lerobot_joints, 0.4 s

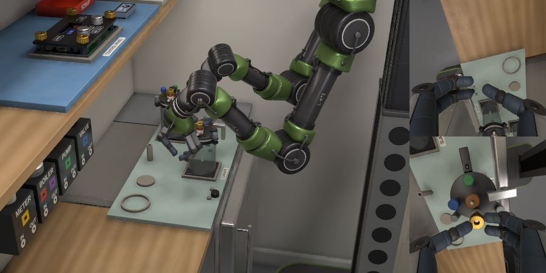R joints -47 25 101 -32 -99 -139, 485 134 213, -1 -1 -100, -99 11 1, 17, tips 0 -17 128, 12 17 131, -12 17 131. L joints 31 15 123 31 -107 148, 487 400 247, 1 0 -100, 95 -33 1, 13, tips 0 16 129, 12 -15 131, -12 -15 130. Torso joints 699. Base. Camera 124 1795 1117, 18 -85 -49, -98 -21 0
{"right_j1.pos": -47.4, "right_j2.pos": 25.1, "right_j3.pos": 100.8, "right_j4.pos": -31.6, "right_j5.pos": -98.6, "right_j6.pos": -139.0, "right_grip.pos": 13, "right_thumb_x.pos": 0.0, "right_thumb_y.pos": -16.5, "right_thumb_z.pos": 127.6, "right_index_x.pos": 11.5, "right_index_y.pos": 17.1, "right_index_z.pos": 130.9, "right_middle_x.pos": -11.5, "right_middle_y.pos": 17.5, "right_middle_z.pos": 130.8, "left_j1.pos": 30.8, "left_j2.pos": 15.4, "left_j3.pos": 123.2, "left_j4.pos": 31.2, "left_j5.pos": -107.1, "left_j6.pos": 148.0, "left_grip.pos": 11, "left_thumb_x.pos": 0.0, "left_thumb_y.pos": 15.7, "left_thumb_z.pos": 129.3, "left_index_x.pos": 11.5, "left_index_y.pos": -14.9, "left_index_z.pos": 130.5, "left_middle_x.pos": -11.5, "left_middle_y.pos": -14.6, "left_middle_z.pos": 130.5, "t1.pos": 699.1, "forward.pos": 0.0, "left.pos": 0.0, "turn_left.pos": 0.0}

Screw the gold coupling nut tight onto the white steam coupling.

{"right_j1.pos": -42.9, "right_j2.pos": 21.3, "right_j3.pos": 106.2, "right_j4.pos": -8.6, "right_j5.pos": -88.0, "right_j6.pos": -169.6, "right_grip.pos": 16, "right_thumb_x.pos": 0.0, "right_thumb_y.pos": -19.4, "right_thumb_z.pos": 129.2, "right_index_x.pos": 11.5, "right_index_y.pos": 19.1, "right_index_z.pos": 130.8, "right_middle_x.pos": -11.5, "right_middle_y.pos": 18.6, "right_middle_z.pos": 130.8, "left_j1.pos": 30.9, "left_j2.pos": 15.4, "left_j3.pos": 123.1, "left_j4.pos": 31.3, "left_j5.pos": -107.0, "left_j6.pos": 147.9, "left_grip.pos": 11, "left_thumb_x.pos": 0.0, "left_thumb_y.pos": 15.5, "left_thumb_z.pos": 128.9, "left_index_x.pos": 11.5, "left_index_y.pos": -14.6, "left_index_z.pos": 130.4, "left_middle_x.pos": -11.5, "left_middle_y.pos": -14.2, "left_middle_z.pos": 130.4, "t1.pos": 699.2, "forward.pos": 0.0, "left.pos": -0.1, "turn_left.pos": 0.0}
